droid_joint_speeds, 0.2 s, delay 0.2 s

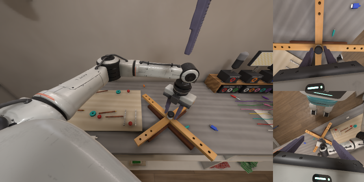R joints 149 1 -110 62 150 -105 58, 372 7 474, 0 0 -100, 0 100 0, 128. L joints 88 20 -90 83 88 -89 -127, 503 71 100, 0 0 -100, -17 -99 0, 46. Torso joints 349. Base. Head 36 40. Camera 139 49 528, 62 44 -64, 58 -81 0

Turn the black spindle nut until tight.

[0.00, 0.02, 0.00, 0.05, 0.00, 0.03, 0.01, 0.00, -0.02, 0.00, 0.01, 0.00, -0.02, 0.00, 1.91, 0.64, 0.008, 0.000, 0.000, 0.00, 0.00, 0.00]
